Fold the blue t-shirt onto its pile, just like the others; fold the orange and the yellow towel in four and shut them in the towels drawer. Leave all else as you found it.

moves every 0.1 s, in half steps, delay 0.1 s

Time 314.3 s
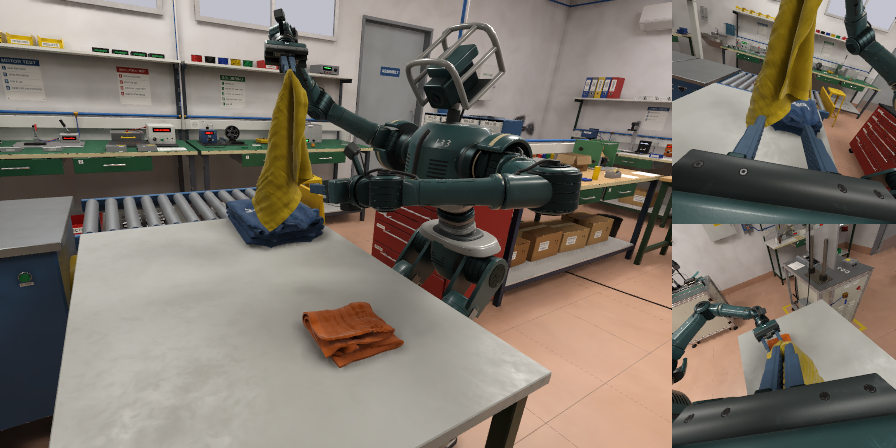C519 R470486497523550416404500474005e483507595 L493549461443517581582500558050e599532414

hold
hold
hold
hold
hold
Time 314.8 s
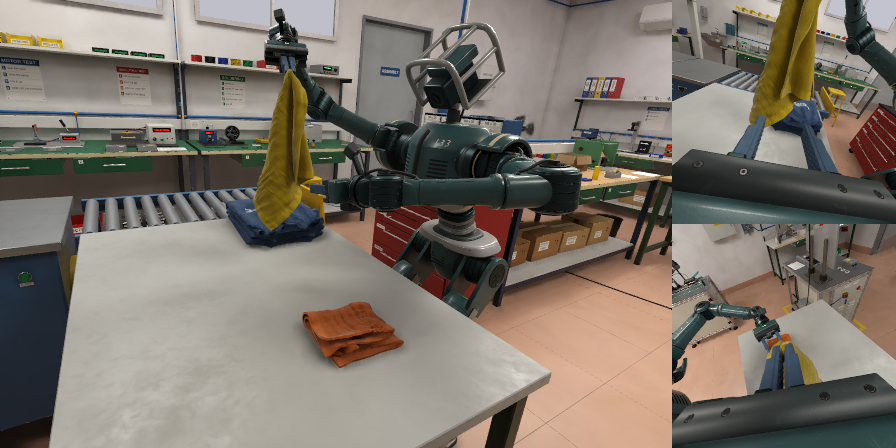C519 R470486497523550416404500474005e483507595 L493549461443517581582500558050e599532414

hold
hold
hold
hold
hold
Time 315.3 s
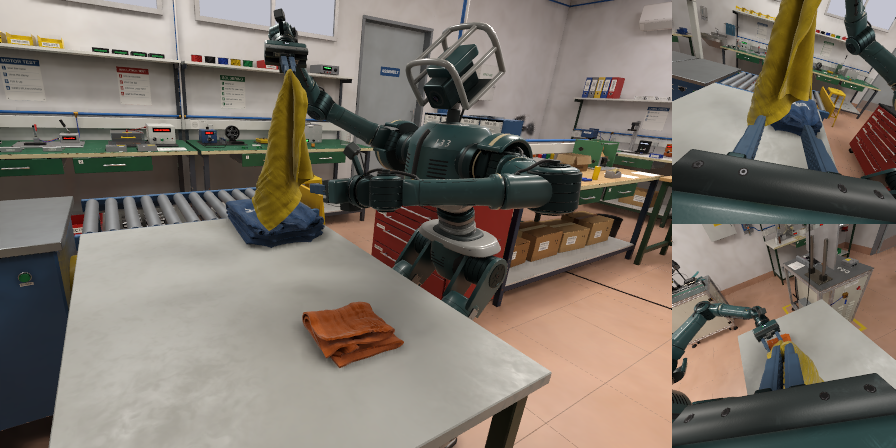C519 R470486497523550416404500474005e483507595 L493549461443517581582500558050e599532414

hold
hold
hold
hold
hold
